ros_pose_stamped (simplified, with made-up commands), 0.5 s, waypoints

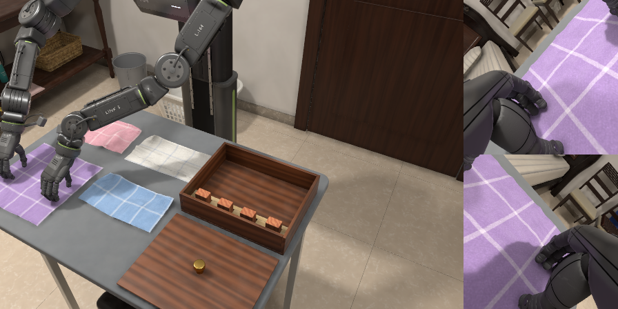R 609 -224 13, 2 1 -100, 98 17 2, 42, tips 13 12 104, 17 66 105, 3 66 105, -10 67 102, -23 68 92. L 607 -53 13, 2 0 -100, -99 15 -2, 42, tips 13 -11 105, 18 -66 105, 3 -66 105, -11 -66 102, -23 -68 91. Base. Camera 1071 759 848, -66 -36 -66, -48 88 0
right_pose: {position: {x: 0.6092, y: -0.2238, z: 0.0128}, orientation: {x: 0.643, y: 0.766, z: 0.009, w: 0.003}}
right_gripper: {position: 0.0416}
right_thumb: {thumb_x: 0.0125, thumb_y: 0.0122, thumb_z: 0.1045}
right_index: {index_x: 0.0174, index_y: 0.0663, index_z: 0.1052}
right_middle: {middle_x: 0.0034, middle_y: 0.0665, middle_z: 0.1052}
right_ring: {ring_x: -0.0102, ring_y: 0.0666, ring_z: 0.1019}
right_little: {little_x: -0.0233, little_y: 0.0681, little_z: 0.0917}
left_pose: {position: {x: 0.6071, y: -0.0530, z: 0.0129}, orientation: {x: -0.653, y: 0.757, z: -0.007, w: 0.008}}
left_gripper: {position: 0.0422}
left_thumb: {thumb_x: 0.0127, thumb_y: -0.0113, thumb_z: 0.1047}
left_index: {index_x: 0.0179, index_y: -0.0659, index_z: 0.1054}
left_middle: {middle_x: 0.0030, middle_y: -0.0661, middle_z: 0.1051}
left_ring: {ring_x: -0.0105, ring_y: -0.0664, ring_z: 0.1024}
left_little: {little_x: -0.0232, little_y: -0.0682, little_z: 0.0914}
base: {forward: 0.0000, left: 0.0000, turn_left: 0.000}

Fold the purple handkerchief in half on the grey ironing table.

right_pose: {position: {x: 0.6086, y: -0.2243, z: 0.0090}, orientation: {x: 0.643, y: 0.766, z: 0.008, w: 0.003}}
right_gripper: {position: 0.0419}
right_thumb: {thumb_x: 0.0127, thumb_y: 0.0119, thumb_z: 0.1045}
right_index: {index_x: 0.0178, index_y: 0.0668, index_z: 0.1052}
right_middle: {middle_x: 0.0034, middle_y: 0.0667, middle_z: 0.1052}
right_ring: {ring_x: -0.0101, ring_y: 0.0663, ring_z: 0.1021}
right_little: {little_x: -0.0237, little_y: 0.0680, little_z: 0.0919}
left_pose: {position: {x: 0.6060, y: -0.0524, z: 0.0087}, orientation: {x: -0.655, y: 0.755, z: -0.006, w: 0.007}}
left_gripper: {position: 0.0409}
left_thumb: {thumb_x: 0.0127, thumb_y: -0.0126, thumb_z: 0.1047}
left_index: {index_x: 0.0179, index_y: -0.0664, index_z: 0.1053}
left_little: {little_x: -0.0231, little_y: -0.0682, little_z: 0.0914}
